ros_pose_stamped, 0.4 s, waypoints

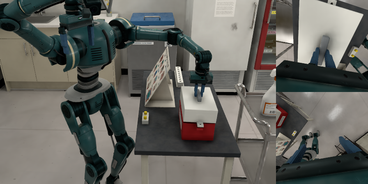R 345 -335 571, 0 0 -100, 0 -100 0, 110. L 577 217 209, -5 0 -100, -82 -58 4, 20. Base. Camera 1134 -951 880, -57 68 -46, 78 63 -2
right_pose: {position: {x: 0.3449, y: -0.3346, z: 0.5708}, orientation: {x: 1.000, y: 0.000, z: 0.000, w: 0.000}}
right_gripper: {position: 0.1100}
left_pose: {position: {x: 0.5773, y: 0.2171, z: 0.2087}, orientation: {x: 0.887, y: -0.461, z: -0.023, w: 0.010}}
left_gripper: {position: 0.0196}
base: {forward: 0.0000, left: 0.0000, turn_left: 0.000}

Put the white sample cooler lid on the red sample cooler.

right_pose: {position: {x: 0.3448, y: -0.3348, z: 0.5705}, orientation: {x: 1.000, y: 0.000, z: 0.000, w: 0.000}}
left_pose: {position: {x: 0.5689, y: 0.2177, z: 0.2054}, orientation: {x: 0.887, y: -0.462, z: -0.015, w: 0.004}}
left_gripper: {position: 0.0000}
